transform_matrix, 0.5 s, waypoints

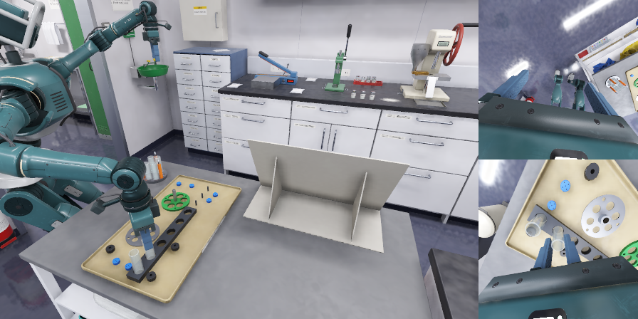R 346 -647 74, 0 0 -100, -10 99 0, 23. L 531 233 405, 0 0 -100, 0 -100 0, 110. Base. Camera 388 -1202 592, 33 81 -49, 92 -38 -2
right matrix: -0.995 -0.103 -0.001 0.346 -0.103 0.995 0.001 -0.647 0.000 0.001 -1.000 0.074; gripper: 0.023
left matrix: 1.000 0.002 0.000 0.531 0.002 -1.000 0.000 0.233 0.000 0.000 -1.000 0.405; gripper: 0.110
base: 0.000 0.000 0.000

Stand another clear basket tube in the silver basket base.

right matrix: -0.987 -0.160 -0.004 0.349 -0.160 0.987 0.008 -0.616 0.003 0.008 -1.000 0.130; gripper: 0.017
